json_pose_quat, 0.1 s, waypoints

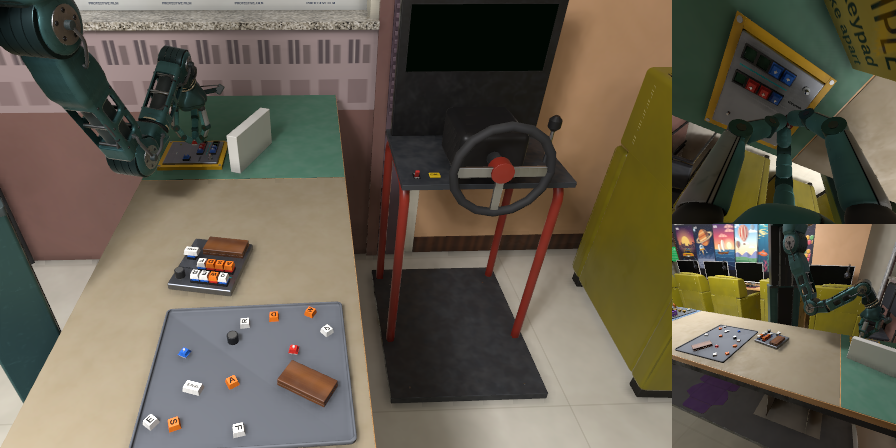R 415 288 875, 0 -1 -100, -57 -82 1, 5, tips 0 -5 151, 11 7 152, -12 7 152. Base. Camera -61 -949 1495, 50 64 -58, 79 -62 1
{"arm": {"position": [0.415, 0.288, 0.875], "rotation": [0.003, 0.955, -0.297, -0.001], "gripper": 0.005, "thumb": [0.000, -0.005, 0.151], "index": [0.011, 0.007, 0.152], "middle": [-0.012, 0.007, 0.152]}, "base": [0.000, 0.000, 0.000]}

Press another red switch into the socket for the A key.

{"arm": {"position": [0.448, 0.330, 0.870], "rotation": [0.001, 0.954, -0.300, 0.001], "gripper": 0.000, "thumb": [0.000, -0.004, 0.151], "index": [0.006, 0.004, 0.150], "middle": [-0.007, 0.004, 0.149]}, "base": [0.001, 0.000, 0.000]}
